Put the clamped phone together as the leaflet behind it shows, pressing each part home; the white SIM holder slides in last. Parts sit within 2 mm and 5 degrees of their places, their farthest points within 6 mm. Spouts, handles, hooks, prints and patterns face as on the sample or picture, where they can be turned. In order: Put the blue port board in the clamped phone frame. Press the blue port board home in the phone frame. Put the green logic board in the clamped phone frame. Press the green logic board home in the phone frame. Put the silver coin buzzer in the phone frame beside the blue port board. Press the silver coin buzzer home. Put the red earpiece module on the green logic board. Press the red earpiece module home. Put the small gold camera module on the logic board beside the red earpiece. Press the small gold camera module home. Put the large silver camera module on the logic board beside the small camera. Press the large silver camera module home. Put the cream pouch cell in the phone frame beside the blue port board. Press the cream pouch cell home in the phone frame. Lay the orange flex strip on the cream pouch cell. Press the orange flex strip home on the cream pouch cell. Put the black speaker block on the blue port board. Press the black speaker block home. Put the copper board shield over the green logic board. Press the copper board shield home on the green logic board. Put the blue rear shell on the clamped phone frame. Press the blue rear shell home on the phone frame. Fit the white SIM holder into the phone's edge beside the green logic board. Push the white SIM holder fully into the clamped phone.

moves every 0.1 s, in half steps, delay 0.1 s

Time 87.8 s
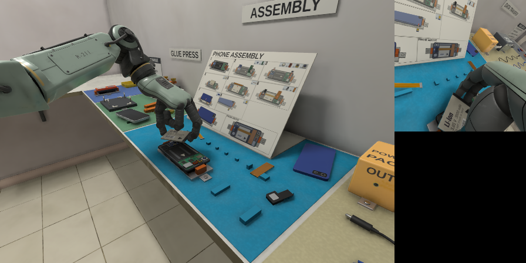C526 R483564375500600502588500453069t519510649i531598650m508599650r487549574e417515308

R506504462496558501500
R505508466498552502500
R504514472498542502500
R505516483498528502500t501504500r500500499
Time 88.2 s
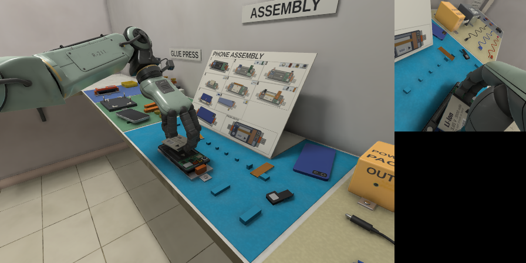C526 R484566368501600501564500423069t519510649i531598650m508599650r487549574e421514312

R502516491498514502500
R499510496
hold
R500500500
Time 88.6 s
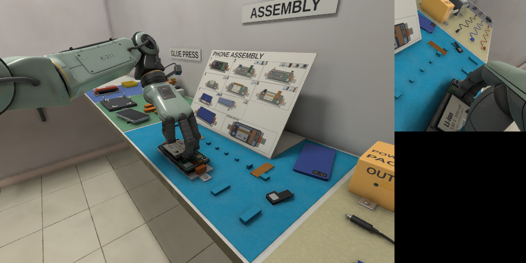C526 R485568366500600500559500419069t520510649i531598650m508599650r487549573e421514313

hold
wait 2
R500502500
R502504500
hold
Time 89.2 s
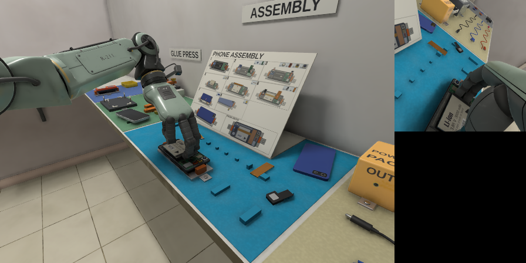C526 R485569366500600500559500419069t520510649i531598650m508598650r487549573e422513313

R500504500
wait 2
Rt500503500m500499500
Rt500501500i500499500m500499500
Rt500499500i500501500m500501500
hold
Rt500499500i500502500m500502500
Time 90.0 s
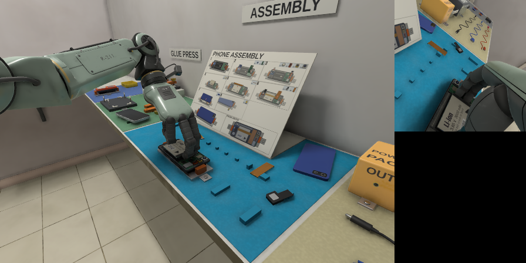C526 R485569366500600500559500419071t520509649i531598650m508598650r487549573e422513313

Rt500499500i500502500m500502500
Rt500496500i500505500m500505500
R502502498t500493500i500512500m500512500r500499502
Rt500493500i500516500m500515500r500499504
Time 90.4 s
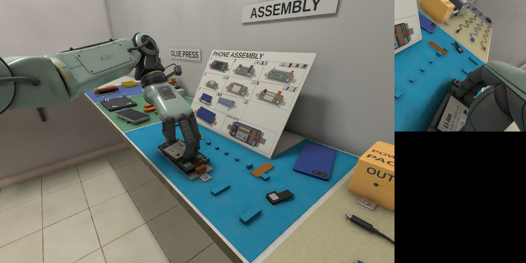C526 R485569367500600500559500419076t520506649i531601650m508601649r487549573e422513313

R500502498500500500500t500496500i500513499m500513500r500499505
Ri500503499m501509500r500500504
Rt499496499i500497500
hold
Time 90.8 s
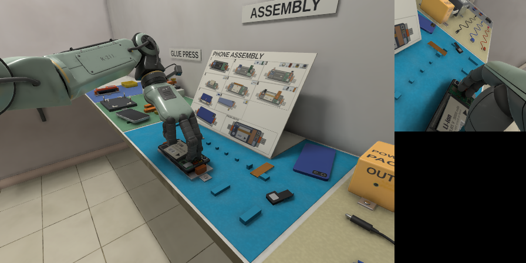C526 R485569366500600500559500419091t520504649i531614649m508614649r487548579e422513313

Rt499495499i500497500m500503500
R498500502
Rt499494500m500502501
R498496500m500501501
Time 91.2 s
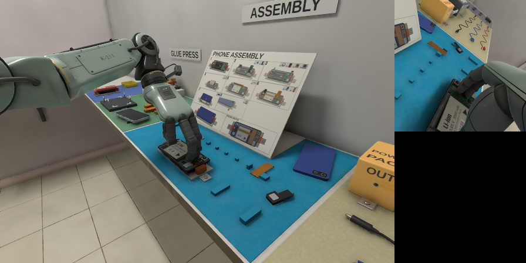C526 R485569366500600500559500419089t520504649i530610649m508614650r487548579e422513313

R500488500t499492500m500500501
R500484500t499498499m500498500
Rt500503500m500496500
R500498500
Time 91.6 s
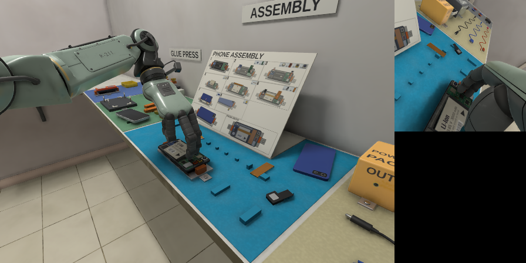C526 R485566366500600500559500419093t519499648i530610649m508613650r487548579e422513313

Rr500500501
hold
Rt500502500i500495501m500498500
R502500502t500505500i500492501m500495500
R505500505t500509500i500489500m500492499
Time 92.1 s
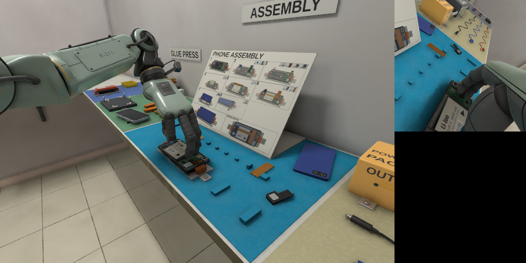C526 R485566367500600500559500419086t519503649i530606650m508609650r487548580e422513314

R508500509t500510500i500489500m500490500
R510500510t500511500i500490500m500489500
R513500514t500510500i500490500m500489500
R518500517t500510500i500490500m500489500
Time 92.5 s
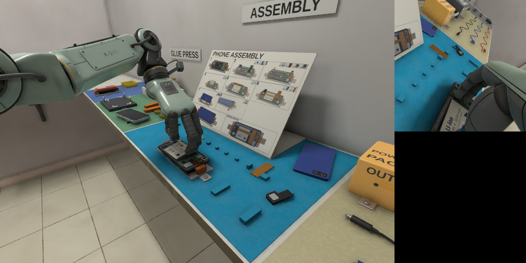C526 R487566369500600500559500419059t519516649i530592650m508596650r487548580e423512316

R521500520t500509500i500495500m500490500
R519500521t500508500i500496500m500495500
R518500519t500503500m500496500
R516502517t500503500
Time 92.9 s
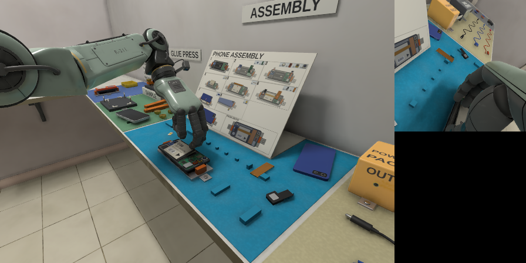C526 R491566373500600500559500419042t519525649i530586650m508587650r487548580e427510321

R513504514t500502499i500498499m500497499r500500499
R510506508t500501500i500501500m500501500
R505506503t500501500i500501500m500501500
Rm500501500
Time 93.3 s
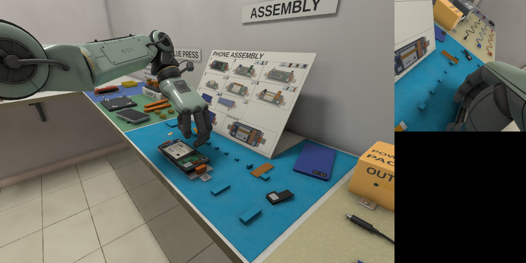C526 R494568375500600500559500419040t519527649i530585650m508586650r487548579e428509323

R500502500r500500501
hold
hold
R498502498
R497506496
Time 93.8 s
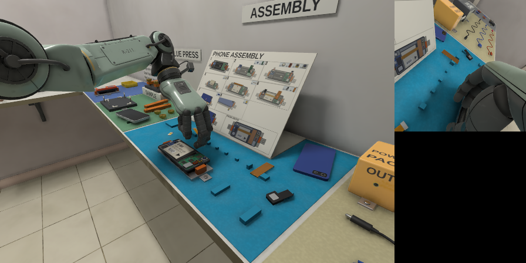C526 R494568375500600500559500419039t520527649i530586650m508585650r487548580e428509323

R497504495
R496500493
R494500493
R494502493
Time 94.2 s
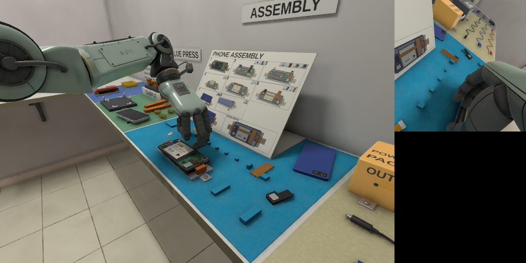C526 R493569374500600500559500419039t520527649i530586650m508585649r487548580e427510322

R497502495
R497500495m500500501
R497494496
R497488496
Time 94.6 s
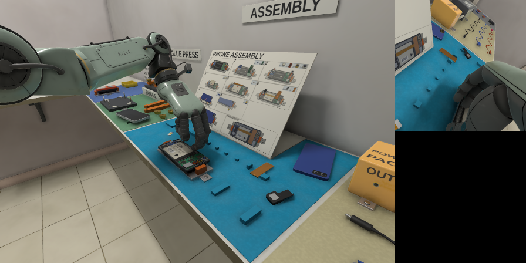C526 R492568373500600500559500419039t520527649i530586650m508585650r487548580e427510321

R487488486
R475490479
R470494474
R470498474
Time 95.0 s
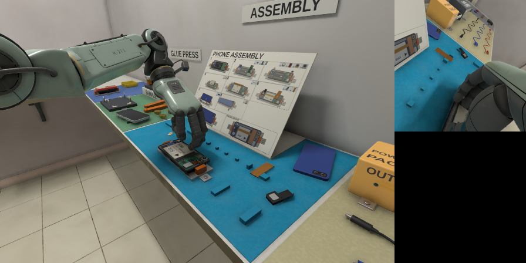C526 R488566370500600500559500419039t520527649i530586650m508585650r487548580e423512316

R477502478
R487502486
R492500493
hold
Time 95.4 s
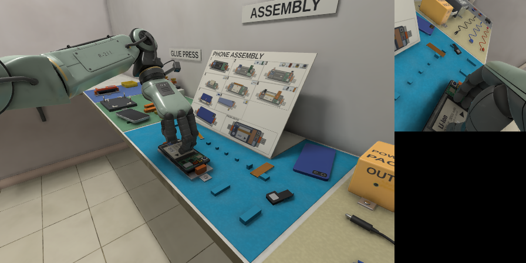C526 R484566366500600500559500419039t520527649i530586650m508585650r487548580e421514312

R500500500
hold
hold
R498500502498500498500
R493500506495500497500
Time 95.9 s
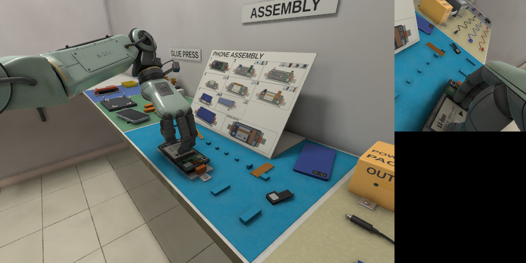C526 R484566366500600500559500419039t520527649i530586650m508585650r487548580e421514313

R488500509493500495500
R486502511491500494500
R488508509493500495500
R495510503
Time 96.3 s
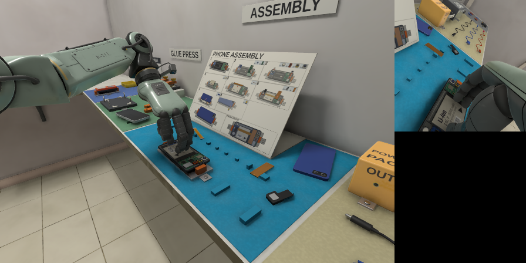C526 R481567368504600494559493420039t520527649i530586650m508585650r487548580e420513315

R502508498
R505504493500500500500
R505502493
R505500493
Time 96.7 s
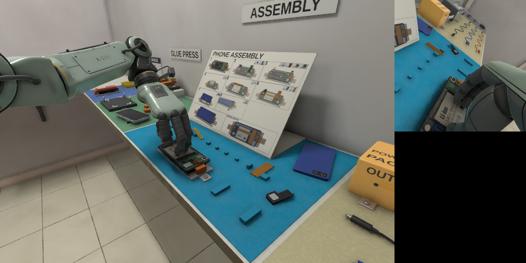C526 R482568367505600493559492420040t519527649i530586650m508585650r487548580e420513315

hold
R503502495
R504496497
R502492498502500500500t500502500
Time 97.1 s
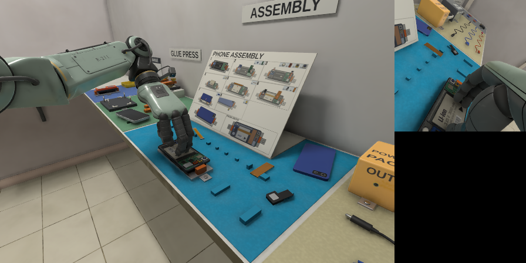C526 R482568366504600494559492420041t519525649i530586650m508585650r487548580e420513314

R506494499505500503500
R510498498508500507500
R510498498508500507500
R506500499507500505500
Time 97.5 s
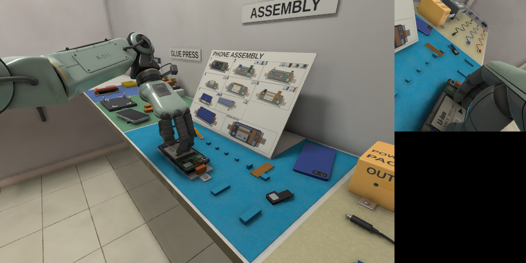C526 R483567366501600498559498419039t520527649i530586650m508585650r487548580e421514313

hold
hold
hold
hold
R500504500
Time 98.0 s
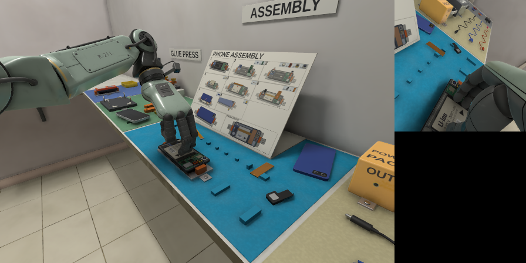C526 R484567366500600500559500419039t520527649i530586650m508585650r487548580e421514313

R500510500
R498514500
R498520500
R500528498t500499500
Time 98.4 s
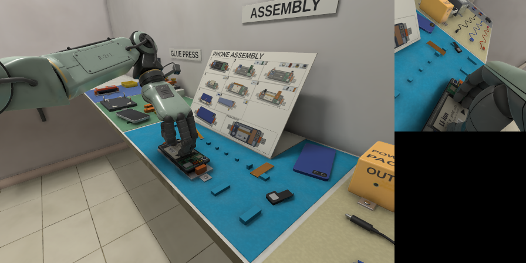C526 R484568366500600501559500419038t519528649i530586650m508585650r487548580e421514313

R500534498t501499500
R500540498
hold
R498538500t501502500r500500499
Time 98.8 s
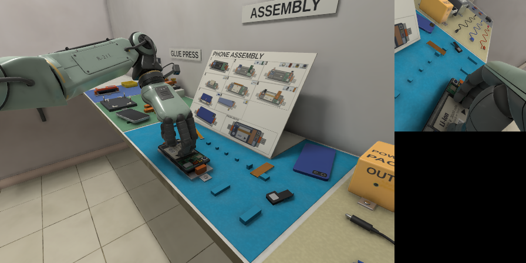C526 R484568366501600501559501419039t518527648i530585649m508585649r487548580e421514313

R498528500t502506500i500499500m500498500r500500497
R498516500t502510499i500497500m500496500r500500496
R500504500r500500496
R500496498i500495500r500500496
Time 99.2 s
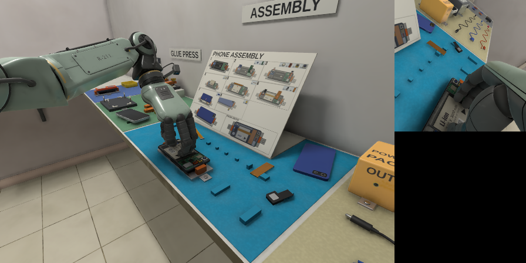C526 R484568366500600501559500419033t519532648i530585649m508582649r487549577e421514312

R498494498t500501500i500497500m501500500r500500497
Rt499491502i500503501m500504501r500500505
R500498500
hold
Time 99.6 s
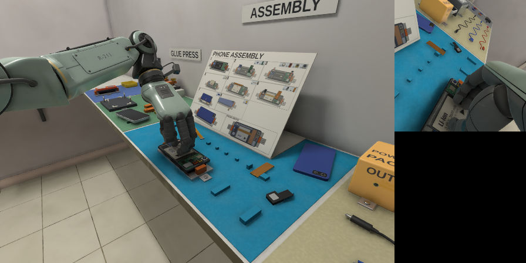C526 R484567366500600500559500419033t519531648i530583650m508583650r487548577e421514312

Rm500501500
hold
R500496500
R500488498
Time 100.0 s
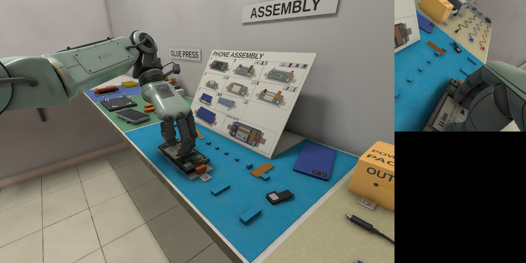C526 R484567366500600500559500419039t519527649i530585650m508585650r487549580e421514313

R500488500
R500494500
hold
hold
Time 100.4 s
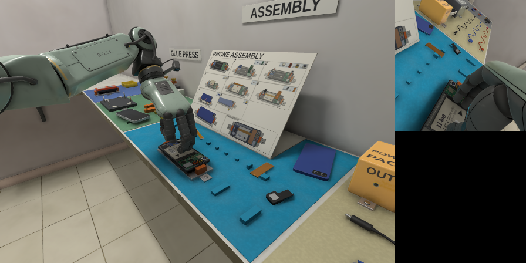C526 R484565366500600500559500419039t519527649i530585650m508585650r487549580e421514313

hold
Rt500496500i499506501m500496497
Rt500484502i497519502m499480484
Rt500473501i495527501m499469462
Rt501470499i492530497m500474452
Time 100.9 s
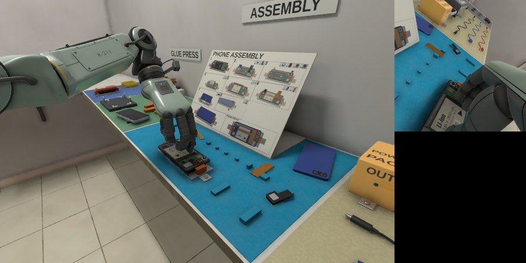C526 R484565366500600500559500419053t519512651i527604653m507563630r487549580e421514313

Rt501479498i493518497m501489464
Rt501486497i495509498m501500481
Rt500493498i498505498m500500491
Ri499503499m500500495
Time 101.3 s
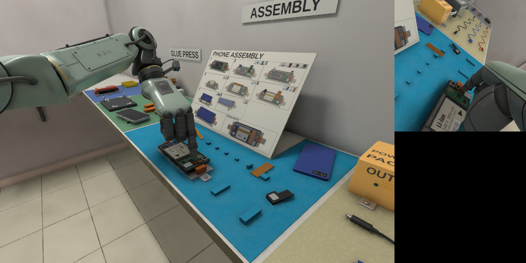C526 R484565366500600500559500419080t520489648i520622649m508553592r487549580e421514313

hold
hold
hold
R500500500500496500500t500507501i500497501
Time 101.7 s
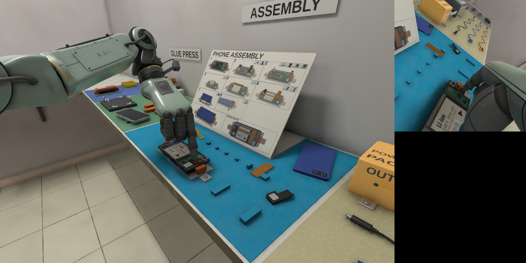C526 R484565366500600500559500419083t520487647i520625648m508552590r487549580e421514313

R500498500500494500500t500510501i500494501
R500494500500488500500t500512501i500491502
R500494500500482500500t500511500i500490500
R500494502500478500500t500511500i500490500
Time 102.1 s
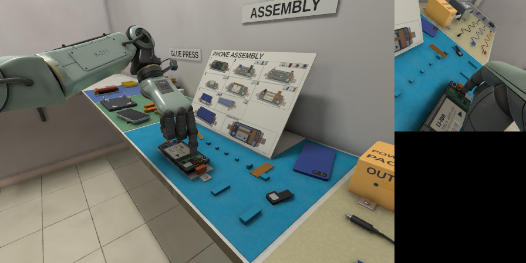C526 R484565366500600500566500425064t520501649i520615650m508552590r487549580e420514310

R503492505500476500500t500510500i500490500
R506494509500474498500t500509496i500490500
R506498511500474498500t501511488i500490494
R507498515500474500500t501510484i500490488
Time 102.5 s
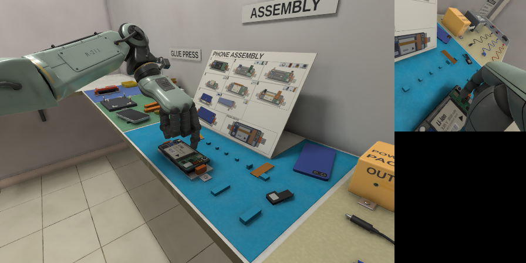C526 R485563368500600500580500439042t520515644i520600649m508552590r487549580e418515307

R510500518500472500500i502491484
R513502522500474500500t501505491i502491487
R513504524502474500500t501507495i502491492
R516506527502474500500t501510497i501490497
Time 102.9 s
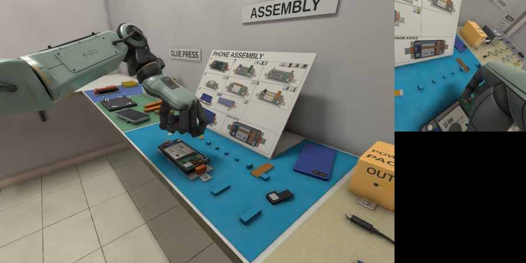C526 R487564373500600499590500457027t522524630i522587631m508552590r487549580e418516307

R516508529500474500500t500509499i501490499
R519508531500472500500i501490500
R519508531502472500500t500503500i500495500
R517508531502474500500t500505500i500496500
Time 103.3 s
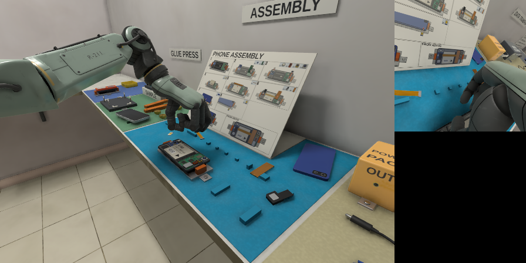C526 R492566379500600499597500477012t522533629i523576630m508552590r487549580e419515308

R517508531502474500500t500497500i500499500
R516508529502474500500t501499499i501495499m500500498r500500498
R516508529500474500500t501500500i500499500m501500500r499500500
R516508527500476500500t500504500m500500501
